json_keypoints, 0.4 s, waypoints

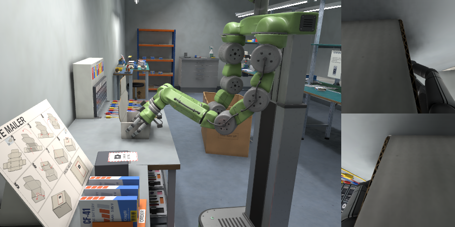R 595 -248 25, 66 -23 -72, 18 97 -15, 5, tips 19 -13 142, 18 8 139, -18 6 141, -18 -14 145. L 619 -45 35, 70 -1 -71, 14 98 12, 5, tips 19 11 143, 18 -10 142, -18 -7 143, -18 13 145. Base. Camera 638 1260 478, -16 -95 -26, -99 15 3
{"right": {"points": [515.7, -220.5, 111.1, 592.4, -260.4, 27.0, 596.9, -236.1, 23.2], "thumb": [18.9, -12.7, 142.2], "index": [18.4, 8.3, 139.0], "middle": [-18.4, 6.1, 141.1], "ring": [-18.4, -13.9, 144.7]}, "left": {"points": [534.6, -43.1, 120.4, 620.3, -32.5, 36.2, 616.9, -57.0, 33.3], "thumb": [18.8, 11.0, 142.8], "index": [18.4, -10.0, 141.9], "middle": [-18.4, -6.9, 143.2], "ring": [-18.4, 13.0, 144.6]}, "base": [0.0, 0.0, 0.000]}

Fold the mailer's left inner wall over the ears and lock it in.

{"right": {"points": [538.6, -157.1, 106.9, 617.5, -194.3, 23.9, 621.0, -174.9, 20.9], "thumb": [18.7, -8.8, 140.1], "index": [18.4, 0.4, 135.2], "middle": [-18.4, -5.8, 134.9], "ring": [-18.4, 3.4, 137.5]}, "left": {"points": [555.0, 19.7, 111.1, 640.0, 29.8, 26.4, 637.4, 10.1, 23.9], "thumb": [18.4, 6.4, 140.4], "index": [18.4, -0.4, 138.4], "middle": [-18.4, 8.9, 134.8], "ring": [-18.4, -8.1, 135.7]}}
